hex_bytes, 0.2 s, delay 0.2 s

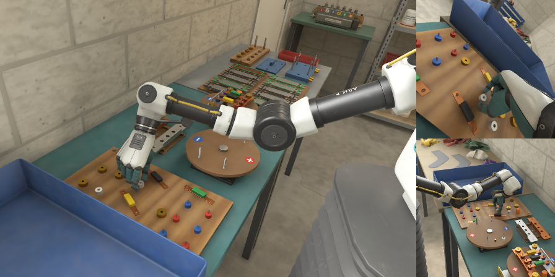R -113 583 617, 0 100 0, -31 0 -95, 15, tips 15 26 125, 15 68 126, 6 44 74, -10 40 66, -22 39 59. Base. Camera 598, 7 56 82, 99 -12 0

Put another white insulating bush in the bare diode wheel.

8058027FE800800800E947F98487FF8027B8801800800800800800800800800800800800800
